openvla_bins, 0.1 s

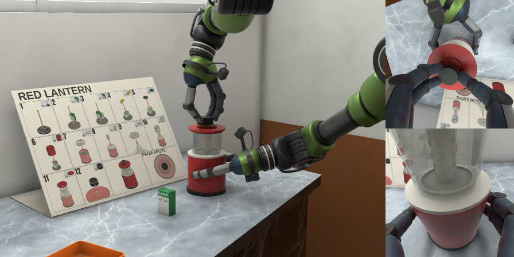R 40 103 1349, -79 20 59, 56 -17 81, 89, tips 0 -53 146, 12 53 146, -12 53 146. L 33 -30 1323, 13 94 32, -75 31 -59, 22, tips 0 20 144, 12 -19 146, -12 -19 146. Base. Camera 1095, 0 -98 -21

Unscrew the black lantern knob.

128 128 128 128 128 128 149 128 128 128 128 128 128 128 128 128 129 128 128 128 85 120 15 128 128 128 128 128 128 128 128 128 128 128 128
